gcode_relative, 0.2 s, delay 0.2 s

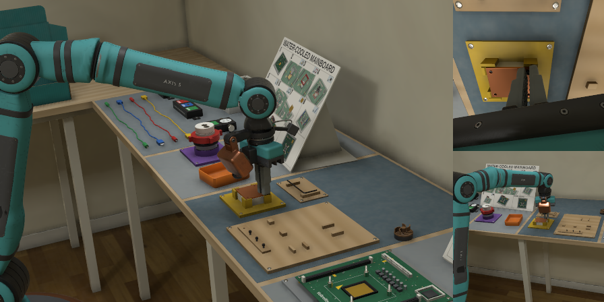R 620 410 35, 0 0 -100, 95 -30 0, 5. Camera 1596 -920 763, -59 73 -35, 79 60 -8

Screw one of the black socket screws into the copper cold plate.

G91 G1 X0.7 Y-0.1 Z1.0 A-0.2 B0.1 C14.9 S20.4
